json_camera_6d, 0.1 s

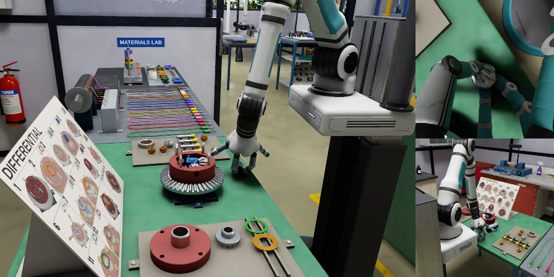R 101 91 1117, -9 74 67, 17 67 -72, 21, tips 0 -19 147, 109 -35 133, 11 15 147, -10 15 147, -109 -35 133. Base. Camera 513, 2 -93 -37
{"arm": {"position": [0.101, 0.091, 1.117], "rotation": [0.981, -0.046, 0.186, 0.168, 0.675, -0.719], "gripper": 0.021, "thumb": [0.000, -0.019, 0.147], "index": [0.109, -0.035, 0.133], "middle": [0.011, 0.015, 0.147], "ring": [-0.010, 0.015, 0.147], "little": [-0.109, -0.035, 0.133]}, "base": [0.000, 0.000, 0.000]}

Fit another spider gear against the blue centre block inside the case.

{"arm": {"position": [0.102, 0.090, 1.116], "rotation": [0.981, -0.046, 0.186, 0.168, 0.675, -0.719], "gripper": 0.007, "thumb": [0.000, -0.014, 0.145], "index": [0.107, -0.034, 0.134], "middle": [0.009, 0.013, 0.145], "ring": [-0.008, 0.011, 0.145], "little": [-0.107, -0.035, 0.134]}, "base": [0.000, 0.000, 0.000]}
